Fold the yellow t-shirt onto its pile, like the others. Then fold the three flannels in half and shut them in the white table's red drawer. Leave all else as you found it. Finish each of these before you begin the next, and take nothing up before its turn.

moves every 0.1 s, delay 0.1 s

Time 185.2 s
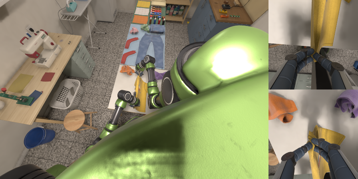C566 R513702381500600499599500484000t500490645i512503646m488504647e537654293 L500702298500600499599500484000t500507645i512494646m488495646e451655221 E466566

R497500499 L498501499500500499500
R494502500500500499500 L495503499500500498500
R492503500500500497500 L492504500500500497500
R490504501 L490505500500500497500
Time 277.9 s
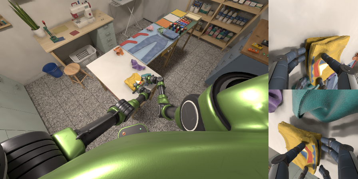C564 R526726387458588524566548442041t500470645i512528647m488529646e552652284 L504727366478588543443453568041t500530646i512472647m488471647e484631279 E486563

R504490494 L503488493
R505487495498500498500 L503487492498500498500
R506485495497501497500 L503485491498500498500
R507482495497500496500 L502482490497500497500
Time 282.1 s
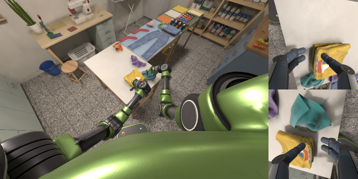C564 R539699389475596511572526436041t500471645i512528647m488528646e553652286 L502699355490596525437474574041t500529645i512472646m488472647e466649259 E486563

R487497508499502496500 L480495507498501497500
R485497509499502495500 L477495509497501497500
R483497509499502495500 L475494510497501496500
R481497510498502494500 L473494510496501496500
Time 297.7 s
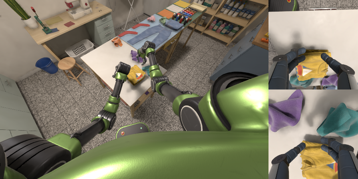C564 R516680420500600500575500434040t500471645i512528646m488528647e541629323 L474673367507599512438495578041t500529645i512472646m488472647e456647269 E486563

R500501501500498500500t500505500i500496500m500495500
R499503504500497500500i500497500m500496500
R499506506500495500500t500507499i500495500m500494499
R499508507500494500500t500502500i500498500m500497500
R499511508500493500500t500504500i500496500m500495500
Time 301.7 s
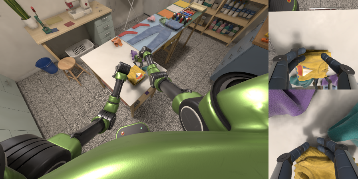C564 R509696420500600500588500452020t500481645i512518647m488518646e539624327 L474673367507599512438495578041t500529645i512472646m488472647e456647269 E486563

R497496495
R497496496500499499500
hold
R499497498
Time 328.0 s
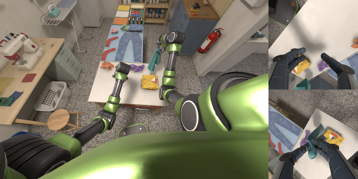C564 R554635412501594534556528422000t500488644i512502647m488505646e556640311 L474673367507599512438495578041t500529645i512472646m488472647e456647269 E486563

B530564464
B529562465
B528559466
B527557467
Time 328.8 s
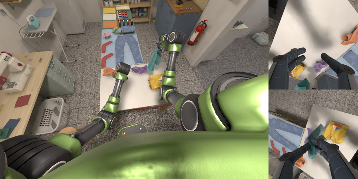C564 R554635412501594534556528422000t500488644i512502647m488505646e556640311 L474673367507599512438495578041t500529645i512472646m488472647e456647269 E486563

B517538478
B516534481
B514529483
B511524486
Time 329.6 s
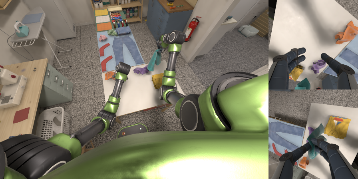C564 R554635412501594534556528422000t500488644i512502647m488505646e557640310 L475673367507599512438495578041t500529645i512472646m488472647e457647268 E486563

hold
hold
hold
hold
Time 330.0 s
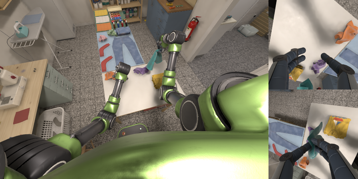C564 R554635412501594534556528422000t500488644i512502647m488505646e555640311 L474673367506599512438494578041t500529645i512472646m488472647e456647269 E486563

hold
E504500
E515500
E525500
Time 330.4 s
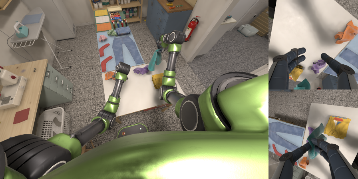C564 R554635412501594534555528421000t500488644i512502647m488505646e556640310 L475673367507599512438495578041t500529645i512472646m488472647e456647269 E486563

E523500
hold
hold
hold
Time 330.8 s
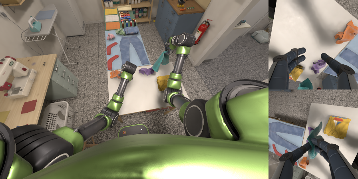C564 R570635406504594534548528417000t500488644i512502647m488505646e562640305 L487673369508599512445494583041t500529645i512472646m488472647e459647272 E491563

hold
hold
hold
hold
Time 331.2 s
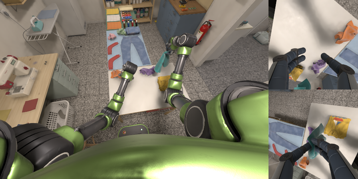C564 R571635406504594534548528417000t500488644i512502647m488505646e563640305 L488673369508599511446495584041t500529645i512472646m488472647e460647273 E491563

hold
hold
hold
hold
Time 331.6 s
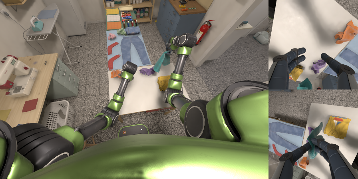C564 R571635406504594534548528417000t500488644i512502647m488505646e563640305 L488673369508599511446494584041t500529645i512472646m488472647e460647273 E491563

hold
hold
hold
hold
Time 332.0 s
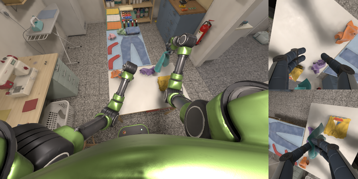C564 R571635406504594534548528417000t500488644i512502647m488505646e563640305 L488673369508599511446494584041t500529645i512472646m488472647e460647273 E491563

hold
hold
hold
hold
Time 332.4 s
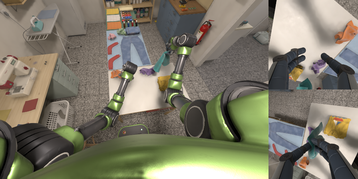C564 R571635406504594534548528417000t500488644i512502647m488505646e563640305 L488673369508599511446494584041t500529645i512472646m488472647e460647273 E491563

hold
hold
hold
hold
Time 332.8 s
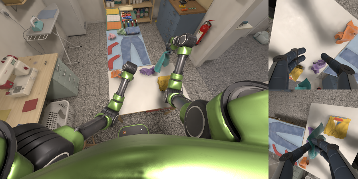C564 R571635406504594534548528417000t500488644i512502647m488505646e563640305 L488673369508599511446494584041t500529645i512472646m488472647e460647273 E491563

hold
hold
hold
hold
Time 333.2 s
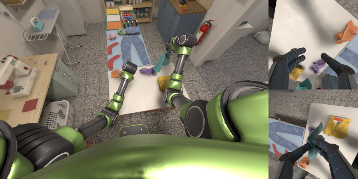C564 R571635406504594534548528417000t500488644i512502647m488505646e563640305 L488673369508599511446494584041t500529645i512472646m488472647e460647273 E491563

hold
hold
hold
hold
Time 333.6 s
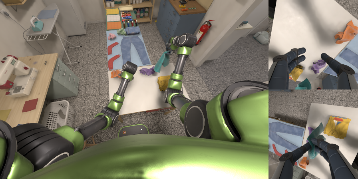C564 R571635406504594534548528417000t500488644i512502647m488505646e563640305 L488673369508599511446494584041t500529645i512472646m488472647e460647273 E491563

hold
hold
hold
hold
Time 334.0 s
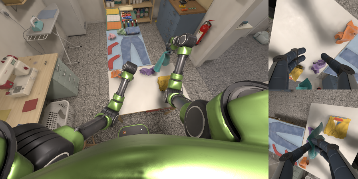C564 R571635406504594534548528417000t500488644i512502647m488505646e563640305 L488673369508599511446494584041t500529645i512472646m488472647e460647273 E491563

hold
hold
hold
hold
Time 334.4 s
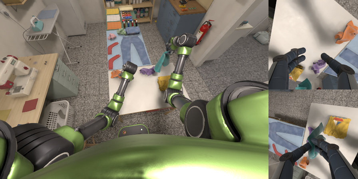C564 R571635406504594534548528417000t500488644i512502647m488505646e563640305 L488673369508599511446494584041t500529645i512472646m488472647e460647273 E491563

hold
hold
hold
hold
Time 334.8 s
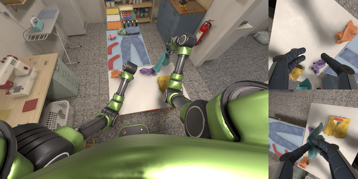C564 R571635406504594534548528417000t500488644i512502647m488505646e563640305 L488673369508599511446494584041t500529645i512472646m488472647e460647273 E491563

hold
hold
hold
hold
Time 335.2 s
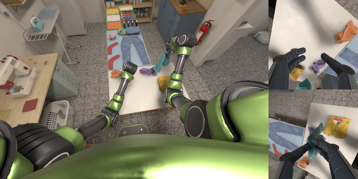C564 R571635406504594534548528417000t500488644i512502647m488505646e563640305 L488673369508599511446494584041t500529645i512472646m488472647e460647273 E491563

hold
hold
hold
hold
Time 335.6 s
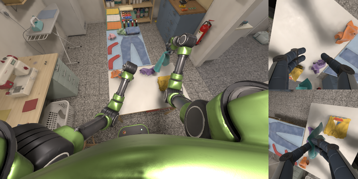C564 R571635406504594534548528417000t500488644i512502647m488505646e563640305 L488673369508599511446494584041t500529645i512472646m488472647e460647273 E491563

hold
hold
hold
hold
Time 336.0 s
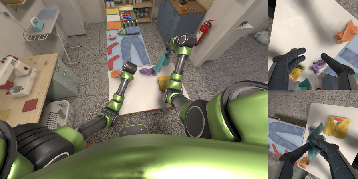C564 R571635406504594534548528417000t500488644i512502647m488505646e563640305 L488673369508599511446494584041t500529645i512472646m488472647e460647273 E491563

hold
hold
hold
hold
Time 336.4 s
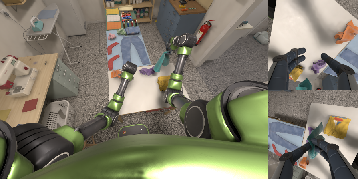C564 R571635406504594534548528417000t500488644i512502647m488505646e563640305 L488673369508599511446494584041t500529645i512472646m488472647e460647273 E491563

hold
hold
hold
hold
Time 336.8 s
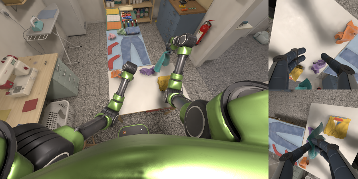C564 R571635406504594534548528417000t500488644i512502647m488505646e563640305 L488673369508599511446494584041t500529645i512472646m488472647e460647273 E491563

hold
hold
hold
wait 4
R495499495501498500500 L494500496
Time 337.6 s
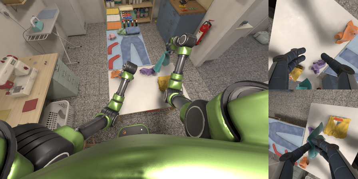C564 R571635406504594534548528417000t500488644i512502647m488505646e563640305 L488673369508599511446494584041t500529645i512472646m488472647e460647273 E491563

R490499491501495499500 L489501494
R485499487501493499500 L483502491500499500500
R482499485502492498500 L480503490
R480499484502490499500 L477503488
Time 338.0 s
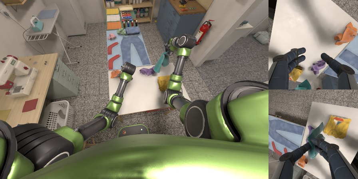C564 R568635403503594535552528419000t500488644i512502647m488505646e562641303 L484673367508599511445495584041t500529645i512472646m488472647e458648271 E491563

R479500482502489498500 L476504488500499499500
R478501481502488498500 L474504487
R477502480502487498500 L472504486501498499500
R476503478502486498500 L470504485
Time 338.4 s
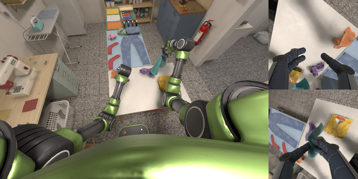C564 R562635398501593537562529427000t500488644i512502647m488505646e561643300 L477675364508599512444495583041t500529645i512472646m488472647e455650267 E491563

R476503477502486498500 L468505484
R476503476503485498500 L467505484500498500500
R476504477503485498500 L466506483
R476506476503484498500 L465506483500498500500
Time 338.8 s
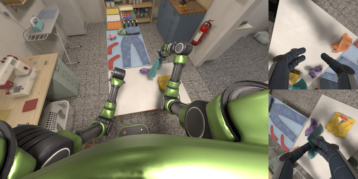C564 R555636391497592540573529438000t500488644i512502647m488505646e559646294 L467676359508599512443495582041t500529645i512472646m488472647e451652261 E491563

R477507477503484498500 L464506483
R478509477503485497500 L464506482500498500500
R479511477503485497500 L463506482
R480514478503486497500 L463506482501498500500
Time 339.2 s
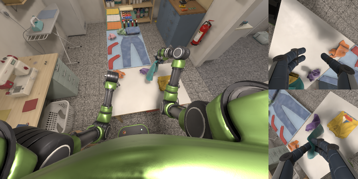C564 R548639385493591542583528453000t500488644i512502647m488504646e557649288 L456678354508599513441495581041t500529645i512472646m488472647e447654254 E491563

R481516478503486497500 L463506482501498499500
R482517479503487497500 L463507481
R484517481503487498500 L464506482501498500500
R486516483502488498500 L464506482500498500500
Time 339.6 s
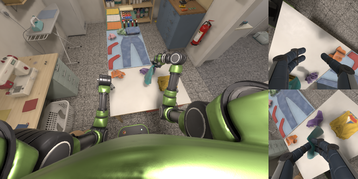C564 R542644378490589544590527467000t500488644i512502647m488504646e556652281 L444681349509599513440495580041t500529645i512472646m488472647e444656247 E491563

R488516484502489498500 L465506483
R490514486502491498500 L466506484500498500500
R491514488502492499500 L467506484
R490513491501494499500 L469505484501498500500
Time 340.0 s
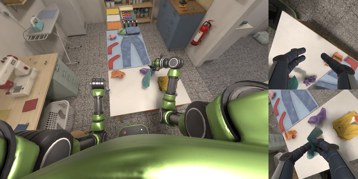C564 R538649374487589544594525478000t500488644i512502647m488504646e555654275 L433683344509599514438495578041t500529645i512472646m488472647e443656241 E491563

R489514494500496499500 L470505484
R488515497499497498500 L472504486
R487516498 L473504487500499500500
R486518499498498498500t500524487 L475504488500498500500
